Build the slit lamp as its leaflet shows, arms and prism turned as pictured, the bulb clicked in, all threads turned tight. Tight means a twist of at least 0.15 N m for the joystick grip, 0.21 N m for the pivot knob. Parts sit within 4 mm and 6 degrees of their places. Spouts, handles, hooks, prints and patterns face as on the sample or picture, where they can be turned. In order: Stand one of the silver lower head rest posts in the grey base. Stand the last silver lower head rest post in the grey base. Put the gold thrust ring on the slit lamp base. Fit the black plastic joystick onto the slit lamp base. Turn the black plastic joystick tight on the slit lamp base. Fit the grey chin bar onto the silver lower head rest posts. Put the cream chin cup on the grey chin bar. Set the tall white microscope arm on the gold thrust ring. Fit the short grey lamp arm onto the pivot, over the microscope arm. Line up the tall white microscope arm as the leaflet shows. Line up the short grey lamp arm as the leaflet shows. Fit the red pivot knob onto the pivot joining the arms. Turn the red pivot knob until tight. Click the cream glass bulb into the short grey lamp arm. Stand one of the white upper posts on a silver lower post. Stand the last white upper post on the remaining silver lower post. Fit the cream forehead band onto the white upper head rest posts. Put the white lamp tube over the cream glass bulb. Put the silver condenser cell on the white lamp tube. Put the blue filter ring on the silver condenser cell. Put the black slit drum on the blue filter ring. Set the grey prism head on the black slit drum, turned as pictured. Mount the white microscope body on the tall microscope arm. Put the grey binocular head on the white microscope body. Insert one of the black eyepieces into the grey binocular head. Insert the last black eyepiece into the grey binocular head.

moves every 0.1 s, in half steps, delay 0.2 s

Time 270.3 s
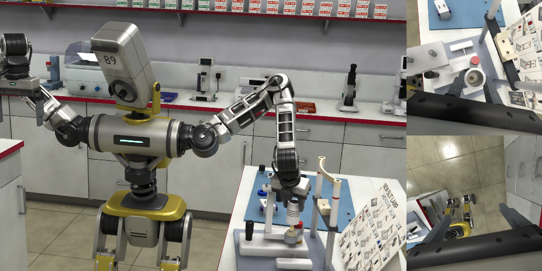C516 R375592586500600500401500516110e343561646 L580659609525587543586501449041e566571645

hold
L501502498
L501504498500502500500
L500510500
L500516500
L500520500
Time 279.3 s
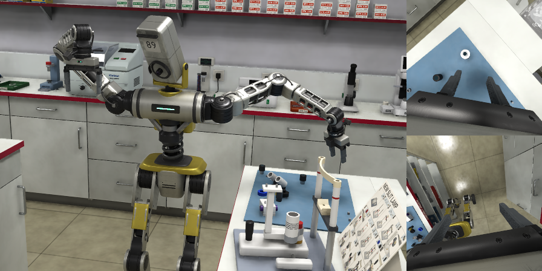C516 R393592703500600500402500518110e363561764 L658670762526594524543511410058e585594783

L521570563488522502500
L518570555488520502500
L512564538490516502500
L507552520493510501500
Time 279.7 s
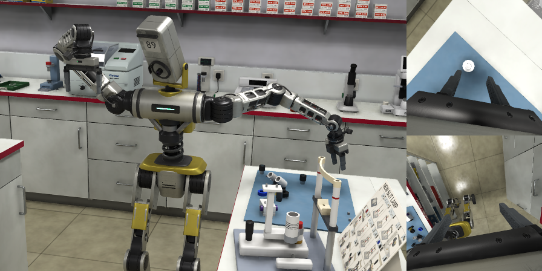C516 R393592703500600500402500518110e363561764 L664684776526596512528504404058e584608788

L504532506498506499500
L501514503
L500504500
L500502500
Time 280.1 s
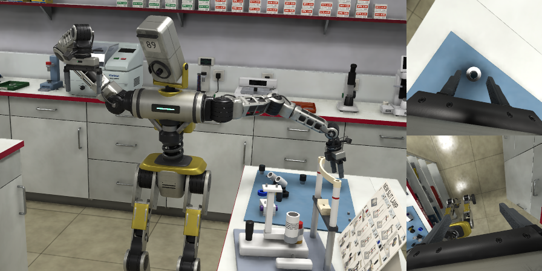C516 R393592703500600500402500518110e363561764 L665694780526596506522500402058e585615788

hold
hold
hold
hold
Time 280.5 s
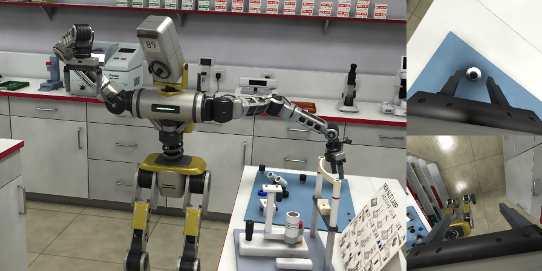C516 R393592703500600500402500518110e363561764 L665694780526596506522501402058e585615788

hold
L498500499
hold
L500500500
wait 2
L500512500499500502500
L500526500
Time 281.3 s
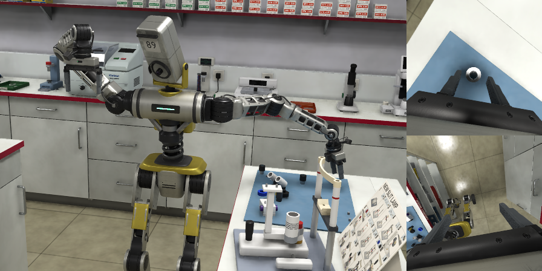C516 R393592703500600500402500518110e363561764 L665694780526596506522501402058e585615788

L500532500e502528494
L501532498
L500532500498500499500
L500528500
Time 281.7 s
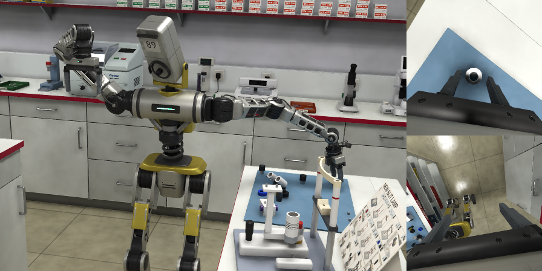C516 R393592703500600500402500518110e363560764 L665700780525597506522500402058e585620786

L500516500
L500506500
hold
L500500500500500500460
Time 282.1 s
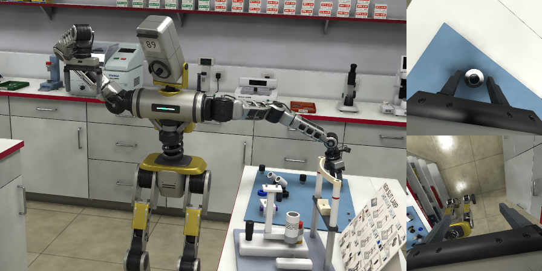C516 R393592703500600500402500518110e363560764 L665704780525597505522500402058e585623785

L500500500500500500460
L500500500500500500460
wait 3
L500484500
L500468500502502501500
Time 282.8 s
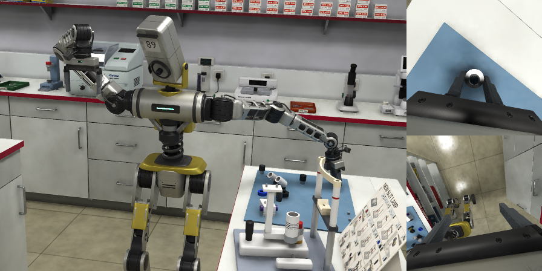C516 R393592703500600500402500518110e363560764 L665704780525597505522500402040e585623785

L495452491503510503500
L491446476502518505500
L480450455503524508500
L474460434503528508500
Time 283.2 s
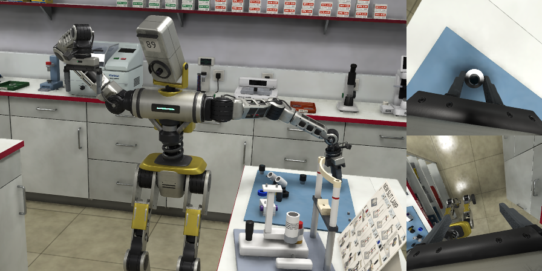C516 R393592703500600500402500518110e363560764 L664697779524597505517501401040e585616787

L466472416503532508500e501470498
L460482405502534510500e506480492
L456490400504534511500e512482483
L454492400502536510500e516484478
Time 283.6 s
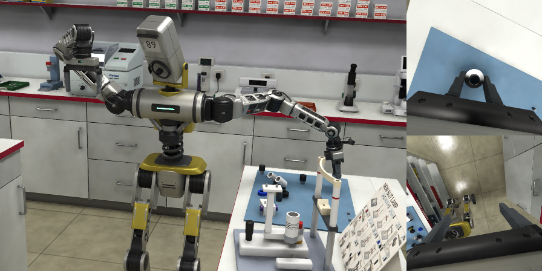C516 R393592703500600500402500518110e363561764 L658689764519598503495504400040e585609787

L450492403501536509500e513484480
L447490405501536509500e513490480
L443484408501536509500e510486481
L441480409501536509500e511486479
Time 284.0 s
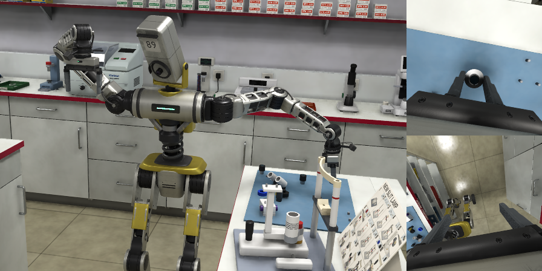C516 R393592703500600500402500518110e363561764 L648687743513599501469505405040e588605782

L437478414501536509500e510492481
L435474418499536506500
L432470421499536506500
L429468422499536508500
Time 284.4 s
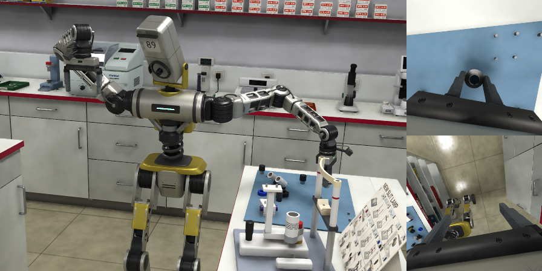C516 R393592703500600500402500518110e363560764 L635683724507600499444503417040e590603778

L429468422497536507500e512502477
L427466425498536506500e512506477
L427464425496536505500
L429462426496536505500
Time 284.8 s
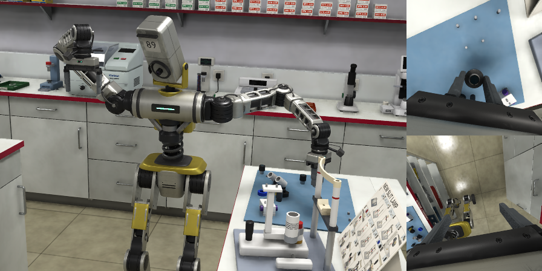C516 R393592703500600500402500518110e363560764 L620676707502600496424499435040e593602773

L429460426496536505500
L433460423496536505500
L436460420496536505500e520520443
L441460418496536505500
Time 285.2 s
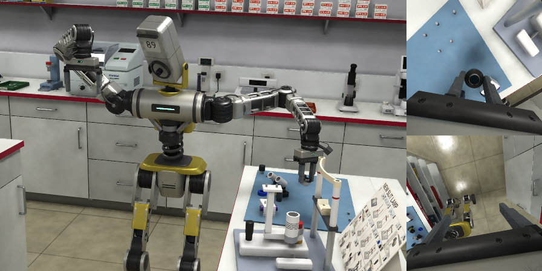C516 R393592703500600500402500518110e363560764 L604668691498600494410495458040e596602764

L447458414494536504500
L450458413494536504500
L455456411493536501500
L461456409493536501500
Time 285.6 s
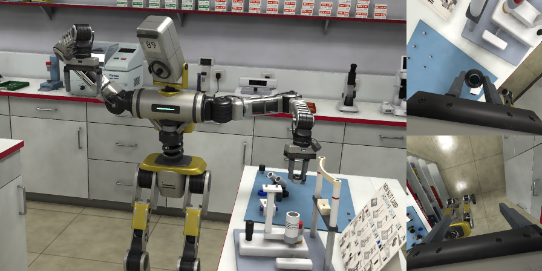C516 R393592703500600500402500518110e363561764 L592659674493599492402491484040e600606748

L468456406493536501500
L474456404493536501500
L481456403491536501500
L486458400489534500500
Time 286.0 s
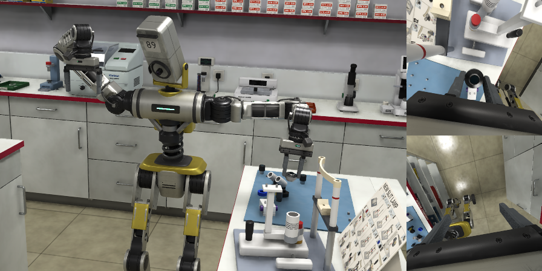C516 R393592703500600500402500518110e363561764 L584649654489599489401490511040e598611727

L491462398490534498500
Re500500500 L493468399492534499500e450494398
L493482404492532499500
L497496412490530498500
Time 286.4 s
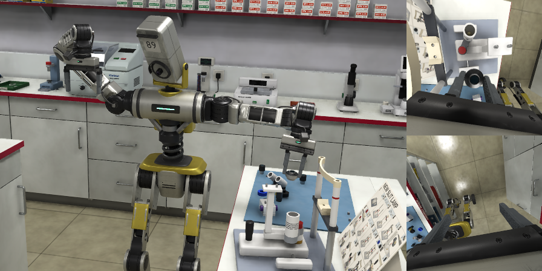C516 R393592703500600500402500518110e363561764 L581641633485598487408491537040e590612705

L497516425491526496500
L499534436493524497500
L501556452492524499500
L502570466490526498500
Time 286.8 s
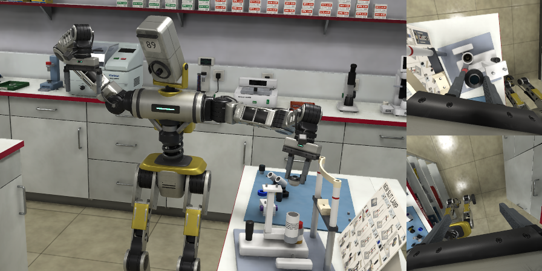C516 R393592703500600500402500518110e363561764 L580642615483597485418494556040e578611690

L502570481492522499500
L499560491494516499500
L500536496496508498500
L503516499
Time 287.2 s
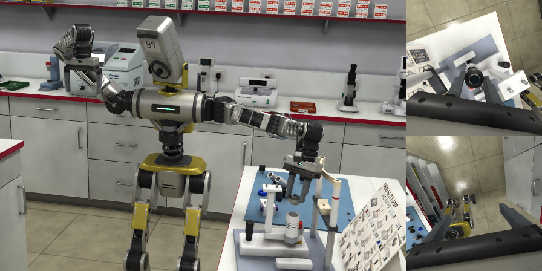C516 R393592703500600500402500518110e363561764 L579655609481597483429498570040e576616688

L500504500
L499502502500500500500
hold
L502500501
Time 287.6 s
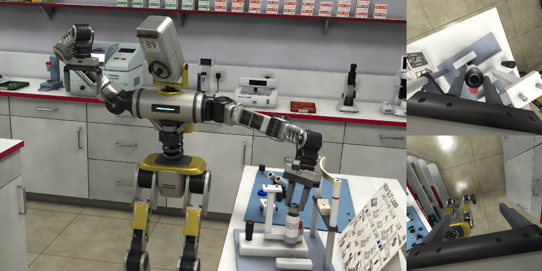C516 R393592703500600500402500518110e363561764 L579659608481597482430500572040e577617688

hold
hold
L498502499
L499506497
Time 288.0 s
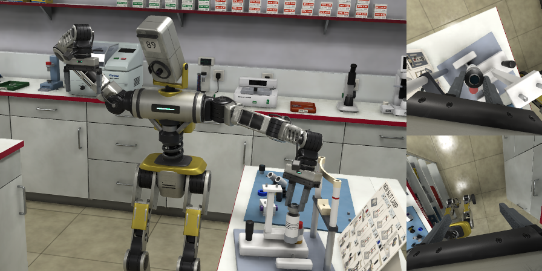C516 R393592703500600500402500518110e363561764 L580659608481597482430499572040e577617688

L499506497
hold
L500502500
L500506500
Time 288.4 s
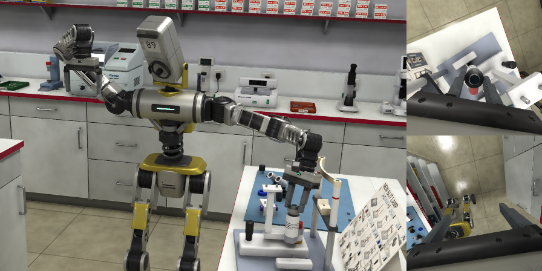C516 R393592703500600500402500518110e363561764 L579660608481597482430499572040e576617688

L500508500
L500508500
L500508500
L500512500
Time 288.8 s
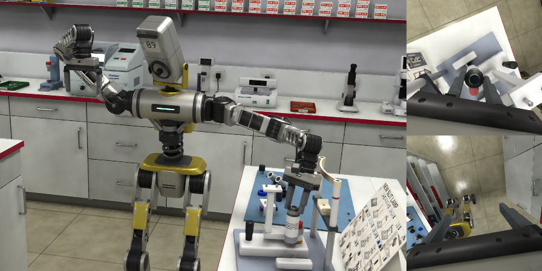C516 R393592703500600500402500518110e363561764 L579662608481597482430499572040e576617688

L500514500
L500512500
L500510500503500499500
hold
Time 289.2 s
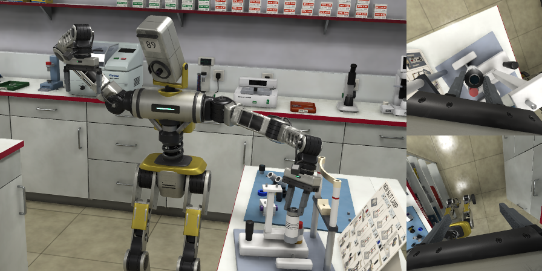C516 R393592703500600500402500518110e363561764 L579663608481596482430500572040e577618688

hold
hold
L501510498
L499514497
L499516497
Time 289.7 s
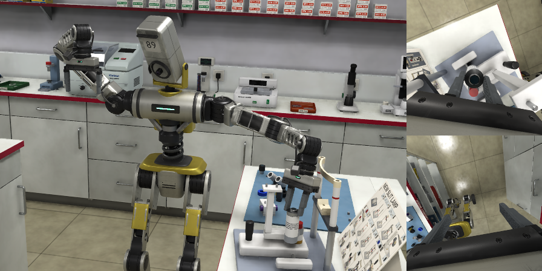C516 R393592703500600500402500518110e363561764 L579663608481597483430499572040e576618688

L498520499500500500500
L499524497
hold
L500518500
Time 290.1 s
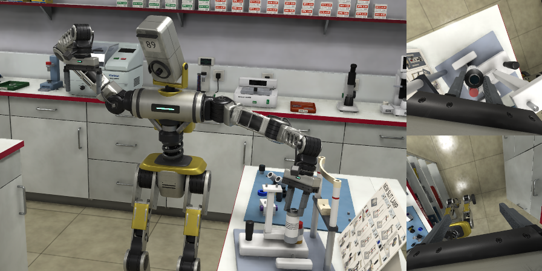C516 R393592703500600500402500518110e363560764 L579663608481596482430500572040e576618688

L500510500
L500506500
L500504500501500498510
hold
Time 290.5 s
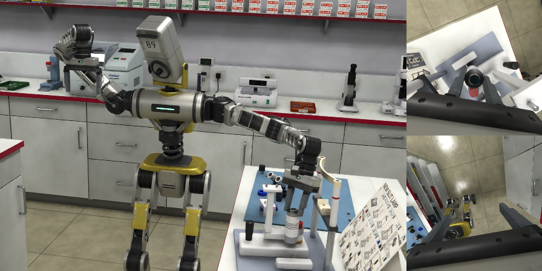C516 R393592703500600500402500518110e363561764 L579663608481596482430500572040e576618688

hold
hold
L500472500
L500444500500502500500
